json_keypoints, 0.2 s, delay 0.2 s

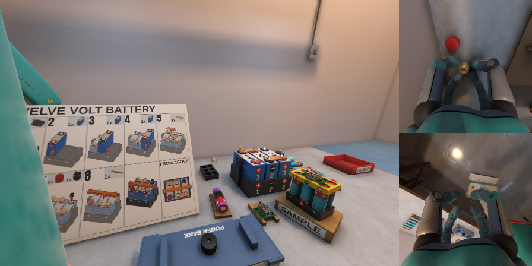R 349 -375 283, 0 0 -100, -82 58 0, 31, tips 0 -23 124, 22 0 123, 0 22 123, -22 0 123. L 128 679 16, 4 8 -100, 27 -96 -6, 25, tips 0 19 123, 19 0 123, 0 -20 123, -19 0 123. Base. Head 46 14. Camera 141 67 279, 67 70 -25, 72 -70 0
{"right": {"points": [349.9, -375.1, 403.2, 370.2, -389.8, 283.1, 328.6, -360.5, 283.3], "thumb": [0.0, -22.6, 123.7], "index": [21.8, 0.0, 123.2], "middle": [0.0, 21.7, 123.1], "ring": [-22.0, 0.0, 123.3]}, "left": {"points": [123.3, 669.9, 135.5, 134.3, 657.5, 14.5, 122.0, 700.7, 17.3], "thumb": [0.0, 18.8, 123.1], "index": [19.2, 0.0, 122.9], "middle": [0.0, -19.6, 122.8], "ring": [-18.7, 0.0, 122.6]}, "base": [0.0, 0.0, 0.000], "head": [0.800, 0.249]}

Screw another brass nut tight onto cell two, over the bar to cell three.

{"right": {"points": [350.2, -375.1, 403.1, 370.4, -389.8, 283.0, 328.8, -360.5, 283.2], "thumb": [0.0, -22.7, 123.7], "index": [22.0, 0.0, 123.5], "middle": [0.0, 22.0, 123.2], "ring": [-22.3, 0.0, 123.4]}, "left": {"points": [123.3, 670.5, 133.4, 129.9, 648.8, 13.3, 117.4, 693.0, 13.5], "thumb": [0.0, 19.7, 123.5], "index": [19.8, 0.0, 123.3], "middle": [0.0, -19.8, 123.2], "ring": [-19.2, 0.0, 123.1]}}
